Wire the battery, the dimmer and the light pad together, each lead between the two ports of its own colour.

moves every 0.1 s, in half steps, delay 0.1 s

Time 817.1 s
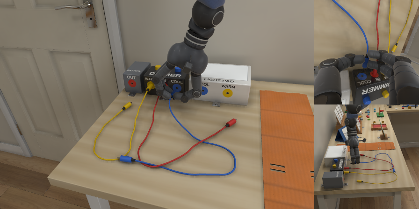C533 R507597410463593506410462522004t500485658i515511659m485512660e570480305

R499502507t500511494i500491495m500490495
R499500502
Rm500489495
hold
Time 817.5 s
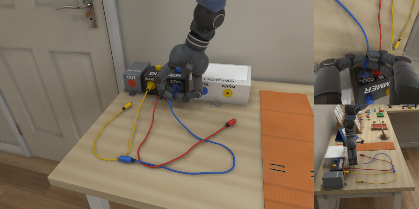C533 R508598412463593507410462522005t500485658i515511660m485512660e569481306

hold
hold
hold
R496496499
hold
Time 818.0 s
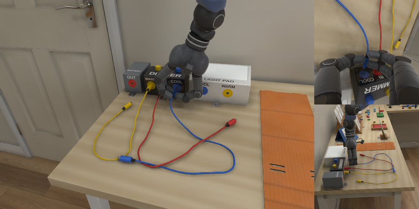C533 R508598412463593507410462522005t500485658i515511660m485512661e569481306

hold
hold
R499496507503494500500t500513493i500489495m500488494e494496508
R502494514506488499500i500489494m500488493e486490515
R502494517506492499500t500514492e486496515
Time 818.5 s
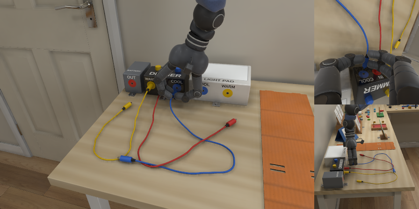C533 R508598412463593507410462520004t500485658i515511660m485512661e569480306

R502498514m500487493e493506509
R503496512e491508511
R501498511
R500498513
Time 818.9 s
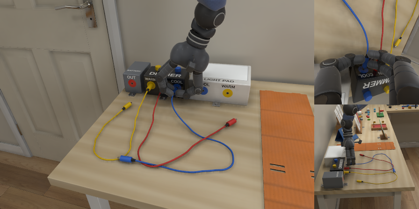C533 R509597416463592508409462516004t500485658i515511660m485512661e567479308

R503496515t500515491i500488493
R504496518t500517490i500486492m500485492
R502498520t500518489i500485491m500484491
R504496521t500519488i500484490m500483490
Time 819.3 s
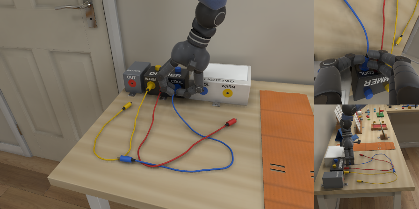C533 R510597417463593508409462516004t500485658i515511660m485511660e566480309

R502496517
R502496517
hold
hold
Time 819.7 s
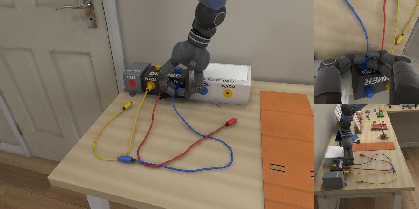C533 R510597418463593509409462517004t500485658i515511660m485511660e566480310

R498496509
R496494502
R496496499
R494496498
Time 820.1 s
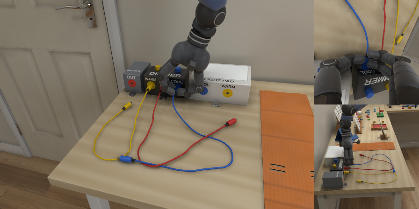C533 R510597418463593509409462517004t500485658i515510660m485511660e566480309

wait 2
Rt500517490i500487493m500486492
Rt500514492i500489494m500487493
Rt500512493i500490495m500489494
Rt500510495i500492496m500491495
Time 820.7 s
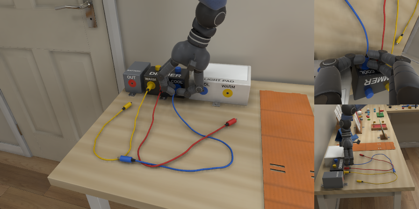C533 R510597418463592509409462516004t500485658i515510660m485511661e566480309

Rt500509496i500493497m500492496
R496496502t500505497i500497497m500496497
Rt500499499i500505499m500504499
R496498502t500494500i500510499m500509499
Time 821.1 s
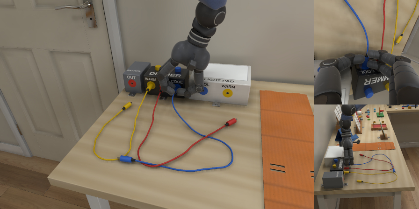C533 R510597418463592508409462516005t500484659i515511660m485512661e566480309

R497494500t500493500i500511500m500510499
R501482493t500494500
R505466481498498499500t500495500i500503500m500503500
R501456460498494499500t500498500
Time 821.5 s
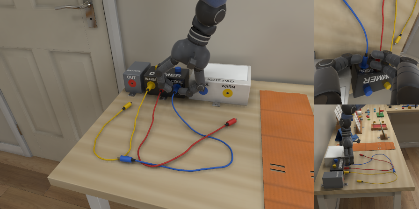C533 R510595417463593508409462516022t500477659i515521660m485521660e567479308

R490454444500488497500t500501500e518464471
R477466426499472492500e502450484
R463480418499454489500
R453490420498444486500
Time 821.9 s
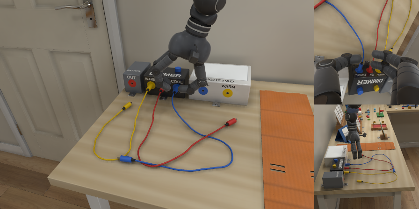C533 R507587404466594503406466502022t500477659i515522660m485521660e570470302

R451496426499440484500
R450500431501438486500e459448529
R452502435504438485500
R452502435505438486500
